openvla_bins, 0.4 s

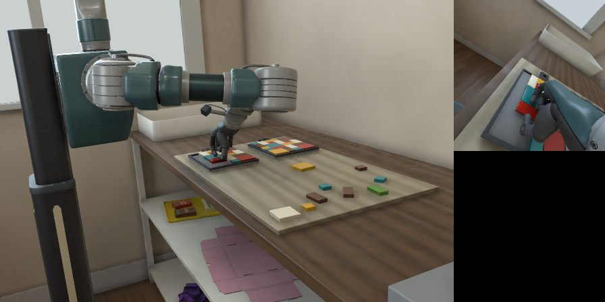R -27 26 1373, -6 98 21, -40 -22 89, 14, tips 17 27 106, 18 67 107, 6 43 74, -10 39 65, -21 39 59. Base. Camera 400, -7 -96 -25

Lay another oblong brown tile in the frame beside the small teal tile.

145 123 99 131 157 133 39 128 128 128 128 128 128 128 128 128 128 128 128 128 128 128 128 128 128
